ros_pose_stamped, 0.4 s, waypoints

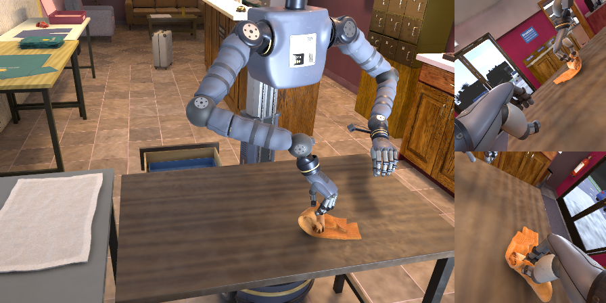R 496 -199 197, -10 -9 -99, 79 61 -13, 4, tips 16 33 125, 22 52 126, 5 52 125, -12 48 122, -28 49 109. L 457 113 219, 42 -34 -84, -65 53 -54, 36, tips 15 -21 124, 21 -72 125, 4 -72 125, -13 -73 122, -27 -75 109. Base. Camera 1184 -951 885, -76 46 -46, 50 86 2
right_pose: {position: {x: 0.4960, y: -0.1993, z: 0.1966}, orientation: {x: -0.440, y: -0.896, z: 0.060, w: 0.024}}
right_gripper: {position: 0.0039}
right_thumb: {thumb_x: 0.0162, thumb_y: 0.0331, thumb_z: 0.1254}
right_index: {index_x: 0.0216, index_y: 0.0522, index_z: 0.1262}
right_middle: {middle_x: 0.0053, middle_y: 0.0518, middle_z: 0.1255}
right_ring: {ring_x: -0.0123, ring_y: 0.0478, ring_z: 0.1216}
right_little: {little_x: -0.0280, little_y: 0.0492, little_z: 0.1093}
left_pose: {position: {x: 0.4570, y: 0.1125, z: 0.2188}, orientation: {x: -0.411, y: 0.867, z: -0.255, w: 0.120}}
left_gripper: {position: 0.0358}
left_thumb: {thumb_x: 0.0151, thumb_y: -0.0215, thumb_z: 0.1240}
left_index: {index_x: 0.0207, index_y: -0.0722, index_z: 0.1251}
left_middle: {middle_x: 0.0043, middle_y: -0.0723, middle_z: 0.1249}
left_ring: {ring_x: -0.0127, ring_y: -0.0728, ring_z: 0.1219}
left_little: {little_x: -0.0271, little_y: -0.0748, little_z: 0.1091}
base: {forward: 0.0000, left: 0.0000, turn_left: 0.000}

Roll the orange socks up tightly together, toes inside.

right_pose: {position: {x: 0.5119, y: -0.1815, z: 0.1952}, orientation: {x: -0.367, y: -0.909, z: 0.187, w: 0.070}}
right_gripper: {position: 0.0005}
right_thumb: {thumb_x: 0.0216, thumb_y: 0.0796, thumb_z: 0.0993}
right_index: {index_x: 0.0178, index_y: 0.0250, index_z: 0.1122}
right_middle: {middle_x: 0.0048, middle_y: 0.0385, middle_z: 0.1182}
right_ring: {ring_x: -0.0125, ring_y: 0.0477, ring_z: 0.1212}
right_little: {little_x: -0.0279, little_y: 0.0494, little_z: 0.1093}
left_pose: {position: {x: 0.4570, y: 0.1126, z: 0.2188}, orientation: {x: -0.411, y: 0.867, z: -0.255, w: 0.120}}
left_gripper: {position: 0.0361}
left_thumb: {thumb_x: 0.0152, thumb_y: -0.0212, thumb_z: 0.1240}
left_index: {index_x: 0.0212, index_y: -0.0722, index_z: 0.1253}
left_middle: {middle_x: 0.0042, middle_y: -0.0730, middle_z: 0.1246}
left_little: {little_x: -0.0272, little_y: -0.0746, little_z: 0.1091}
base: {forward: 0.0001, left: 0.0000, turn_left: 0.000}
